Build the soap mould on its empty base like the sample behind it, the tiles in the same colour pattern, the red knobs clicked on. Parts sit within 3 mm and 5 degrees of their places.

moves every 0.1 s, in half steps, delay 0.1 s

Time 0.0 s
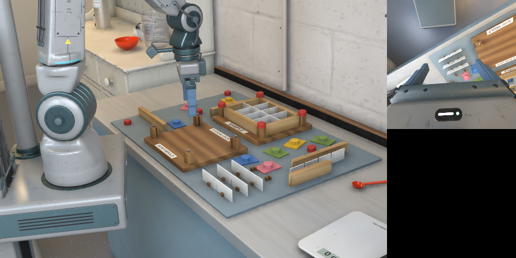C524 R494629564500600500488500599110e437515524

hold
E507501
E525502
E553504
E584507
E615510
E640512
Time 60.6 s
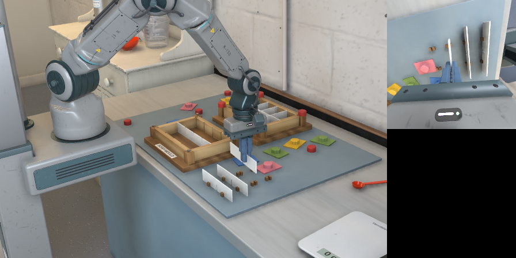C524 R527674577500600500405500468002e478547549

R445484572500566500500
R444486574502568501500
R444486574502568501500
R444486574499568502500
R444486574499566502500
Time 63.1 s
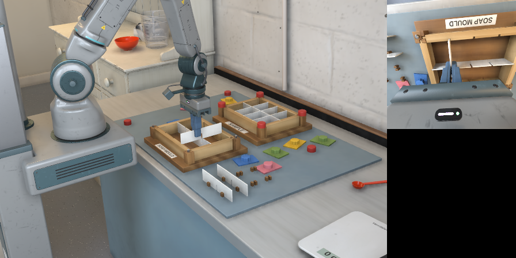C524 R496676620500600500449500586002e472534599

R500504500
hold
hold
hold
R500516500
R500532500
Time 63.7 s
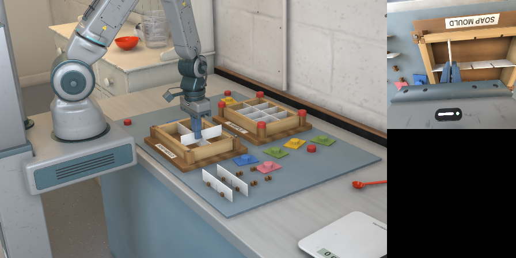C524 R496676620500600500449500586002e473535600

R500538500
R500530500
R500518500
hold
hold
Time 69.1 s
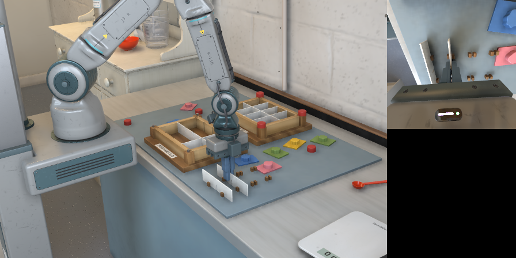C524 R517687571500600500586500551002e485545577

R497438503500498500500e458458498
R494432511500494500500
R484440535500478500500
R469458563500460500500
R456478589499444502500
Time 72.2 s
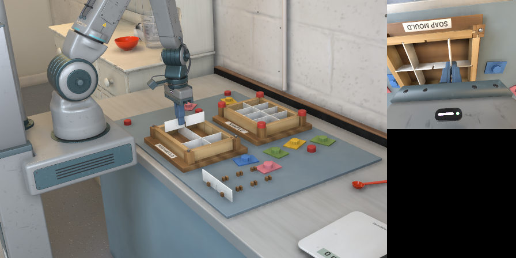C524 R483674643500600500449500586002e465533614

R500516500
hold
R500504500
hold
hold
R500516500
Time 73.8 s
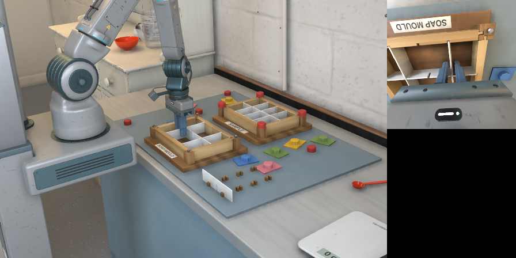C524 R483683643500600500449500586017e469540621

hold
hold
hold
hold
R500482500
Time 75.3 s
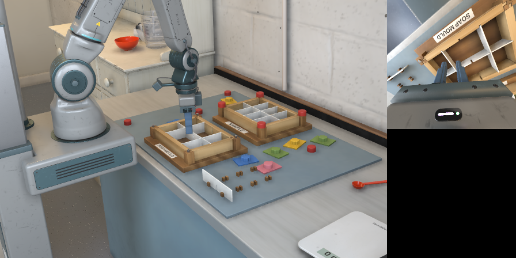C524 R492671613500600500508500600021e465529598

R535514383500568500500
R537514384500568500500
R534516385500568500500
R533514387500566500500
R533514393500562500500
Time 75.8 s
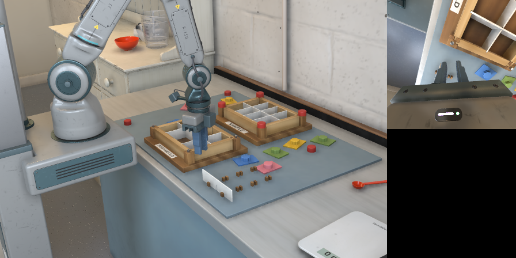C524 R500674584500600500563500578021e471532582

R528512408500552500500
R524510426500544500500
R516506448498532499500
R510504465498520499500
R503502484500508500500
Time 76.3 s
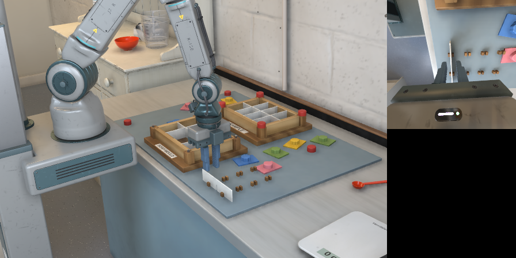C524 R506677567500600500585500552021e474535573

R502500494
R500500500500500500500
hold
hold
R500518500
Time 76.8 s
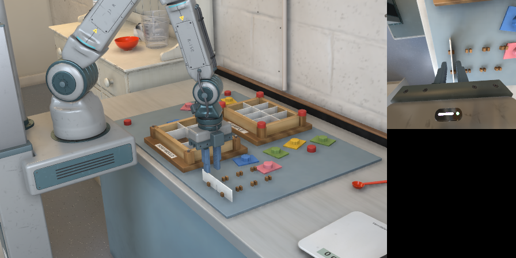C524 R506677566500600500586500551021e475535573

R503538499
R503550499
R503546497
R501530498
R500516500
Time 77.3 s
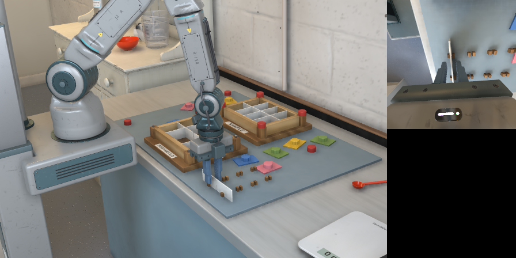C524 R506687565500600500586500551021e482543571

hold
hold
hold
R500500500500500500479
hold
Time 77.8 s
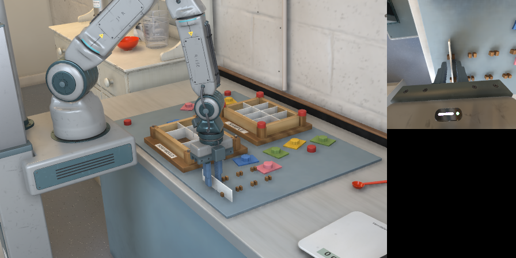C524 R506687565500600500586500551003e483543571

hold
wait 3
R500480500
R500458500
R499436504500498500500e451454506
R496430511499492502500e444450510
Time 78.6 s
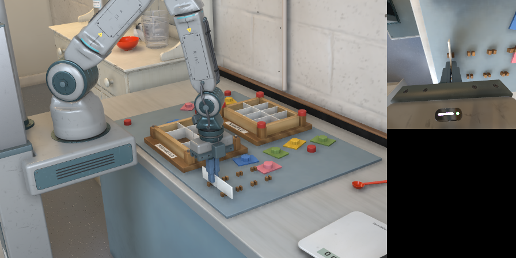C524 R506682565500600500586500551002e477538572

R489438537499476502500
R482454564500456500500
R478472588500442500500
R476484598500434500500
R475490601500430500500
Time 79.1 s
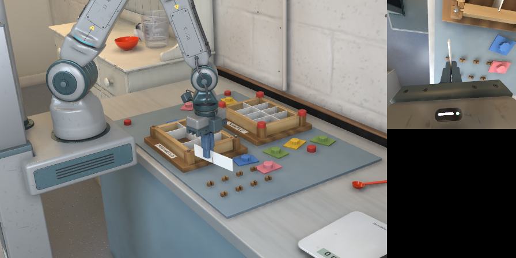C524 R503670579500600500565500576002e467529580

R472492603500430500500
R473492601500430500500
R472492603502430501500
R475492601502430501500
R475490601500432500500
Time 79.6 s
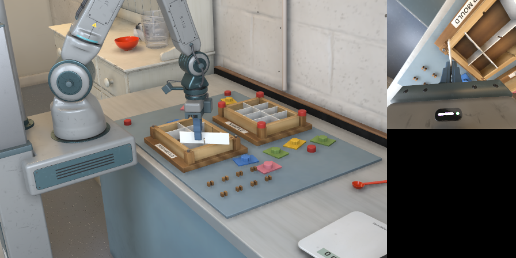C524 R496667605500600500509500600002e464527591

R476490600500434500500
R475494595500436500500
R479506579500446500500
R484518562500456500500
R491526539502474501500
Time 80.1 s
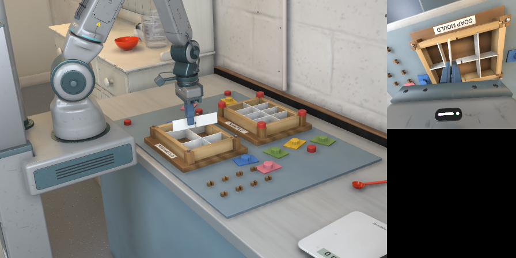C524 R490667628500600499457501590002e464529601

R496528518502488501500
R499518502
hold
hold
hold
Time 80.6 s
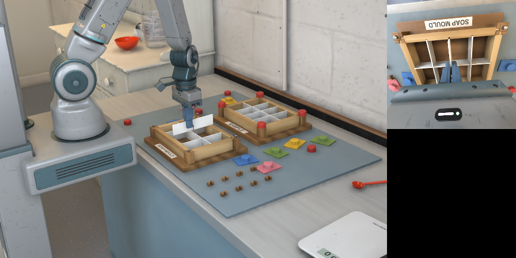C524 R490671632500600500449500586002e467532604

R500500500
R500506500
R498516499
R498522499
R500522500
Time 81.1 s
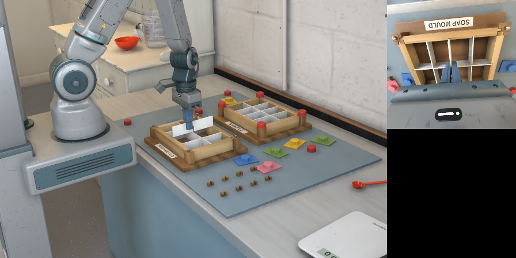C524 R489674631500600500449500586002e468533606

R500516500
hold
hold
hold
R500516500
R500532500
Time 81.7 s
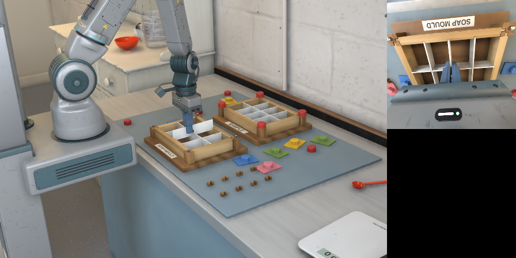C524 R489676631500600500449500586002e470535608

R500540500
R500532500
R500518500
hold
hold
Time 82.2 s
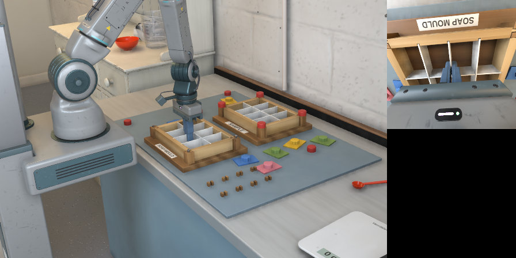C524 R489683631500600500449500586002e473539613

R500504500500500500515
R500502500
R500500500
hold
hold
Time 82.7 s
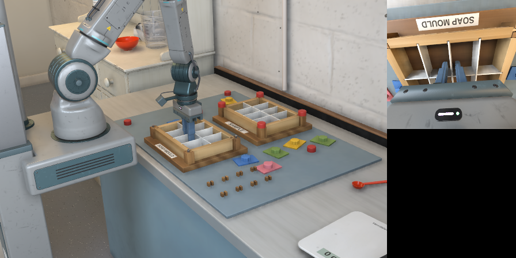C524 R489683632500600500449500586017e473539613

hold
hold
hold
R501482498
R500462500
R499440502e470462451
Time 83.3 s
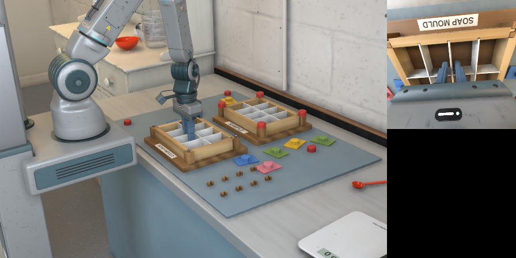C524 R490679631500600500449500586017e471537610

R496434511e463460453
R491448539500502500500e468472482
R483470572500504500529
R478498600
R474514612500504500500
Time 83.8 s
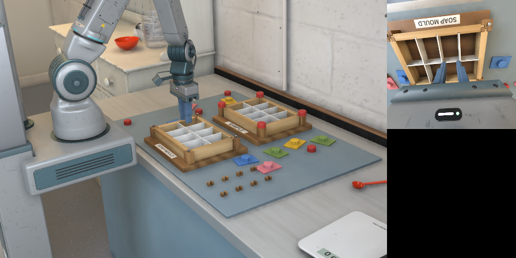C524 R487669644500600500451500587046e464532610

R472524617500504500500
R471524619502504501500
R472524615502504501500
R475522608500504500500
R478522592500504500500
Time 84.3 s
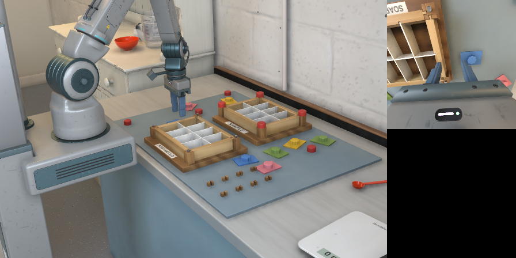C524 R480675673500600500454500589046e463541630

R482522574
R489522545
R493520525
R499514508
R501504503
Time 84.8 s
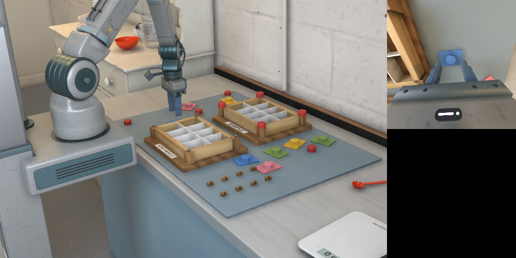C524 R477680684500600500455500589046e462547638

hold
hold
hold
R501516498
R501534496
R503544497
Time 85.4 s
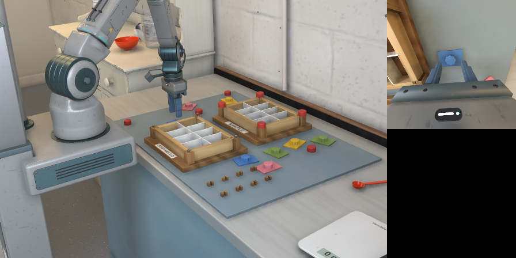C524 R477683684500600500455500589046e463549640

R503540499
R501528498
R501514498
R502504501
R500500500
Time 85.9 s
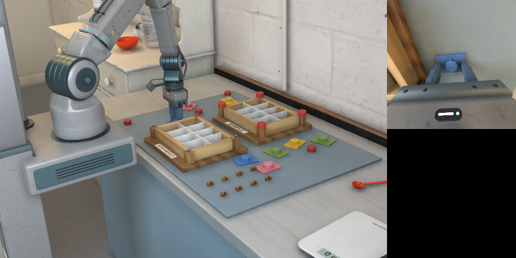C524 R478690684500600500455500589046e465553643

hold
R498500499500500500474
R500500500
hold
hold
hold
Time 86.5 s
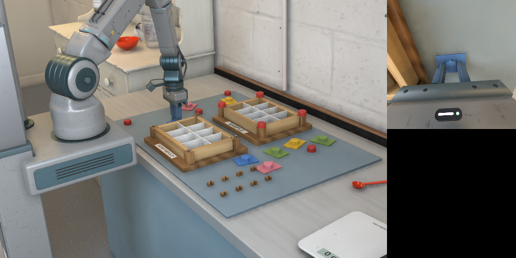C524 R478690684500600500455500589026e465553643

hold
R500482500500500500490
R501462498e500476477
R501438496500502500500
R503430492500506500500
R511436481500522500500
R518452462500540500500
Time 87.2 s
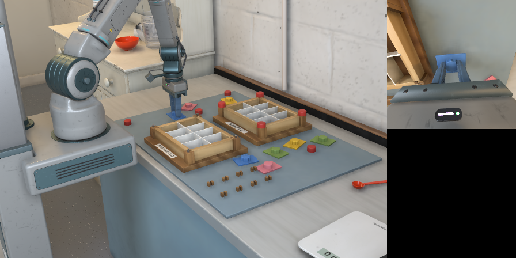C524 R478677683500600500457500590026e462544635

R527470448499556502500
R531482441499564502500
R534490440500568500500
R533492437500568500500
R531490437500568500500
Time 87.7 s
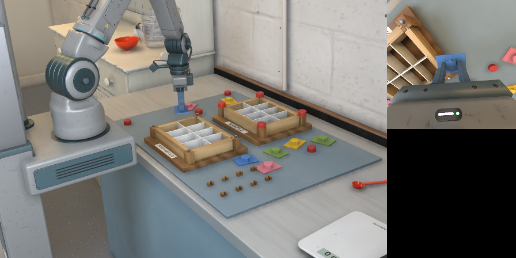C524 R485671669500600500508500600026e460538628

R533490437500568500500
R532490439500566500500
R532492439500566500500
R531492441500564500500
R531494443500562500500
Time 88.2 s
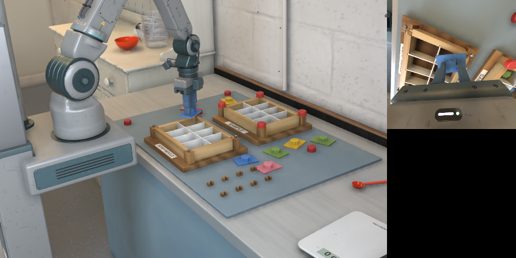C524 R493669654500600500562500578026e460534622

R525504452498552499500
R520518462498542499500e517508493
R512528479500524500500e523514500
R506526489500510500500
R501516496500502500500
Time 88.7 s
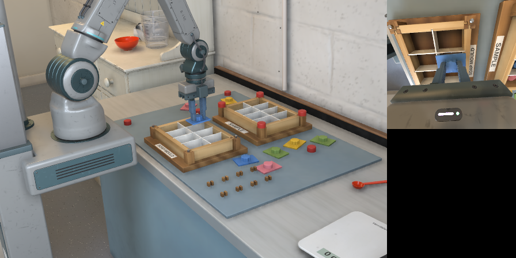C524 R498672644500600500586500551026e463536621

R499506502
hold
hold
R499506497
R499512496
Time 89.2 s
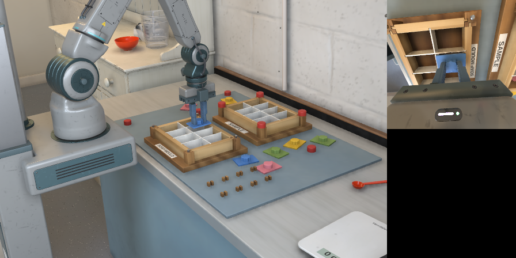C524 R498674644500600500586500551026e464536622

R499516496
R499518497
R498524499
R500532500
R502536501
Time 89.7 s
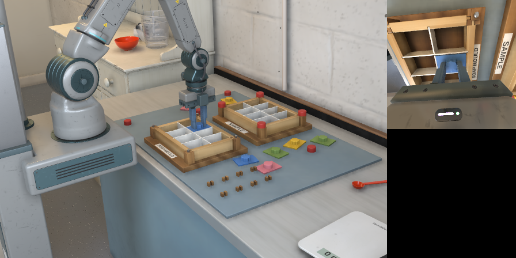C524 R498679643500600500586500551026e467540624

R502534501
R500524500
R500516500
hold
hold
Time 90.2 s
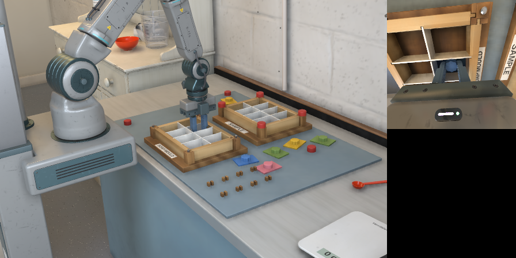C524 R498685643500600500586500551026e470544626

R500502500500502500510
R500502500500502500507
hold
hold
hold
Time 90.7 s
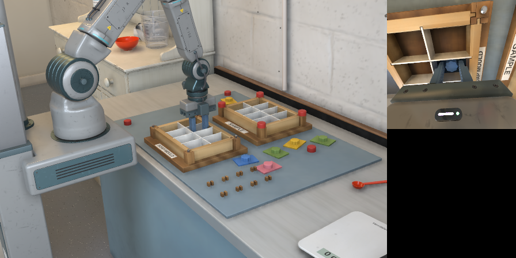C524 R498685643500600500586501550033e470544626

hold
R500482500
R500462500
R501438496
R508430490
R530440468500504500500
R551460444500508500513
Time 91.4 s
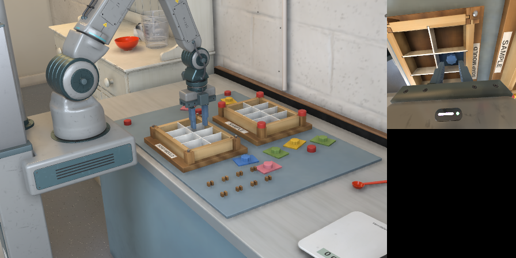C524 R499673642500600500586500550033e464535619

R572482421500512500500
R582496412500512500500
R586504407500512500500e550516443
R588504406500512500500
R585506409500512500500
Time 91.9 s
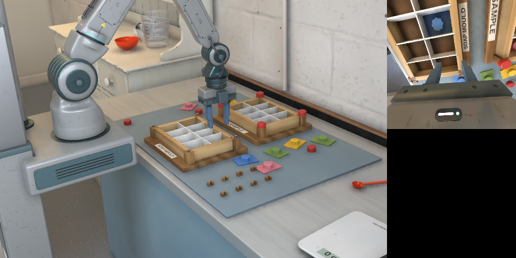C524 R518670622500600500591500541046e473537606

R576514416500512500500
R558532438500510500500
R538548458
R519546481
R507534492499502497500
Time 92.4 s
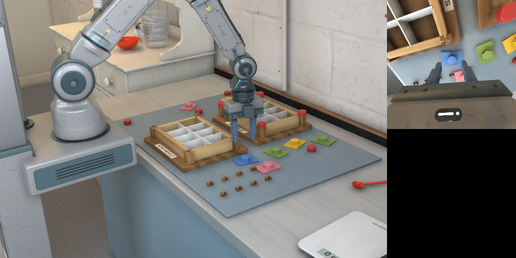C524 R533677605499600500594501534046e484545599

R501518498
hold
hold
hold
R499516497
R496532494
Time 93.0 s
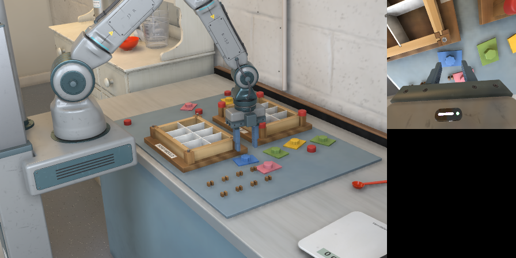C524 R533680605500600500594500534046e486547600

R496544494
R497540497
R499528497
R500514500
hold
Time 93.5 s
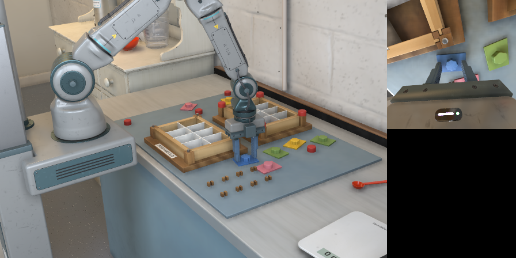C524 R532689604500600500594500534046e490553600

hold
R500500500499500502474
hold
R500500500500500500500
hold
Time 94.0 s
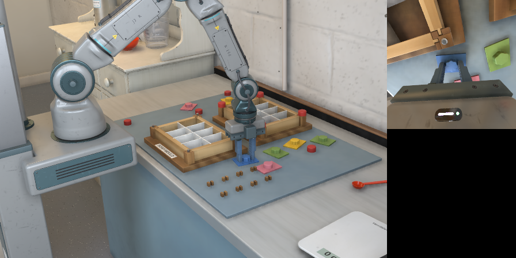C524 R532690604499600499594501534026e490553600

hold
hold
R500478500500500500490
R500456500
R498432499
R493424502
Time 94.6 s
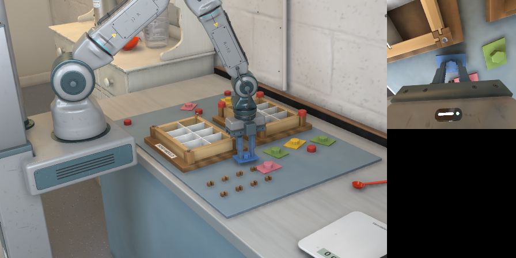C524 R532684604500600500594500534026e486548599

R471428511500496500500
R443444524500492500500e445446500
R408474540500488500500
R387498550499486502500
R377512554499484502500
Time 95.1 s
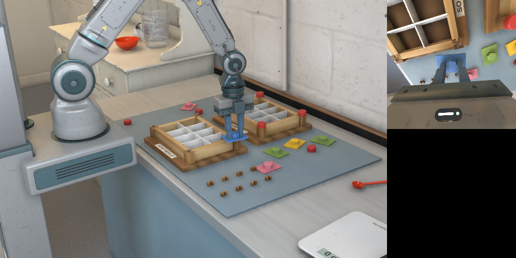C524 R519671609500600500592500539026e473535602

R380512551500486500500
R394510543502488501500
R413508537502490501500
R439506528499492502500
R460504518499494502500
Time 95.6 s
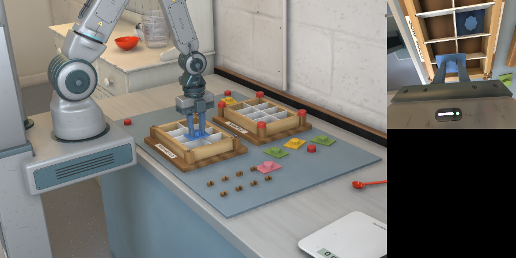C524 R493673621500600500587500549026e464531610

R480502508
hold
hold
hold
R500504500
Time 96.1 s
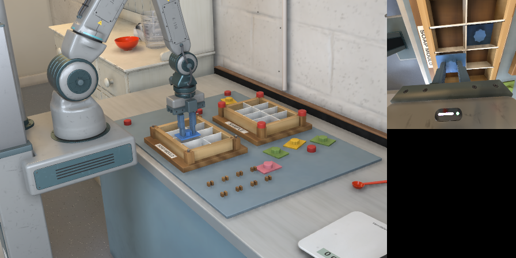C524 R489674623500600500586500551026e463531611

R499510502
R499514502
R500518500
R500524500
R500534500
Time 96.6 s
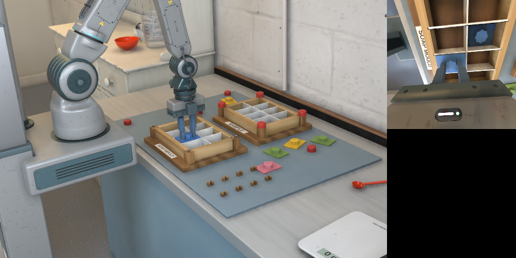C524 R489678623499600500586501551026e466534612

R500536500
R500532500
R500524500
R500516500
R500508500
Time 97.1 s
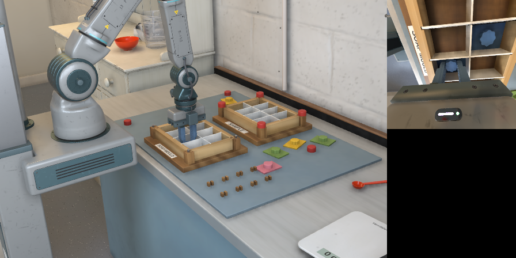C524 R489685623499600500586501551026e472540615

hold
hold
R500502500500500500510
R500502500500500500507
hold
hold
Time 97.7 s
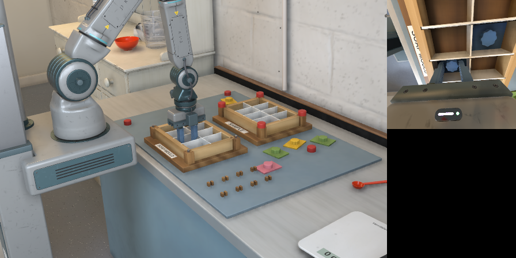C524 R489685623499600500586501551033e472540615

hold
hold
R500484500
R500464500
R503442499
R508434494
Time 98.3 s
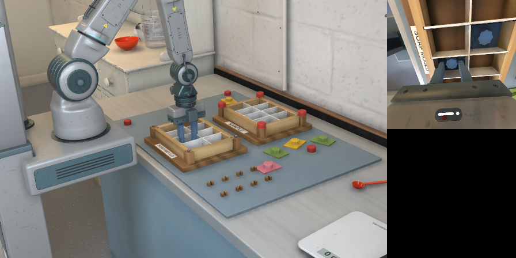C524 R489679623500600500586500551033e467535613

R534444482500494500500
R561466466500488500513
R587494452500484500500
R602512445500482500500e560528451
R607520442500480500500e567536449
